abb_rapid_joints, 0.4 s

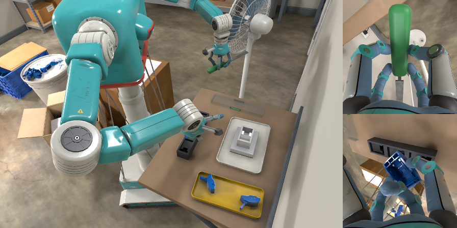R joints -2 84 -22 126 -89 52 10, 300 -339 162, 13 47 -88, -92 -27 -28, 72, tips 0 -102 102, 22 0 126, 0 -17 79, -23 0 126. L joints 62 28 -69 87 -113 86 -127, 450 94 124, 0 0 -100, -96 26 0, 33, tips 0 23 122, 24 0 122, 0 -24 122, -23 0 122. Torso joints 613. Base. Camera 278 -872 813, -7 69 -72, 99 0 -10
T_ROB_R: MoveAbsJ [-2.0,83.6,-22.0,126.1,-89.3,52.4,10.0], vmax, fine, tool0;
T_ROB_R: g_MoveTo 71.6;
T_ROB_R: Set_thumb [0.0,-102.2,102.3];
T_ROB_R: Set_index [22.3,0.0,125.7];
T_ROB_R: Set_middle [0.0,-17.2,79.0];
T_ROB_R: Set_ring [-22.8,0.0,125.6];
T_ROB_L: MoveAbsJ [61.5,27.9,-68.5,87.1,-113.3,86.3,-127.1], vmax, fine, tool0;
T_ROB_L: g_MoveTo 33.1;
T_ROB_L: Set_thumb [0.0,22.6,122.3];
T_ROB_L: Set_index [23.8,0.0,122.1];
T_ROB_L: Set_middle [0.0,-24.0,122.1];
T_ROB_L: Set_ring [-23.1,0.0,122.1];
Set_torso [612.6];
Set_base [0.0,0.0,0.0];

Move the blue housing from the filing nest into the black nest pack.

T_ROB_R: MoveAbsJ [-15.4,86.7,-21.6,130.4,-99.2,40.1,-20.8], vmax, fine, tool0;
T_ROB_R: g_MoveTo 71.7;
T_ROB_R: Set_thumb [0.0,-101.7,101.8];
T_ROB_R: Set_index [10.8,0.0,121.8];
T_ROB_R: Set_middle [0.0,-17.3,79.6];
T_ROB_R: Set_ring [-11.5,0.0,121.8];
T_ROB_L: MoveAbsJ [61.5,27.9,-68.5,87.2,-113.3,86.3,-127.0], vmax, fine, tool0;
T_ROB_L: g_MoveTo 18.2;
T_ROB_L: Set_thumb [1.0,-1.6,109.1];
T_ROB_L: Set_index [-14.2,-3.0,94.1];
T_ROB_L: Set_middle [4.0,13.0,97.0];
T_ROB_L: Set_ring [11.9,-3.0,98.0];
Set_base [-0.3,0.0,0.0];
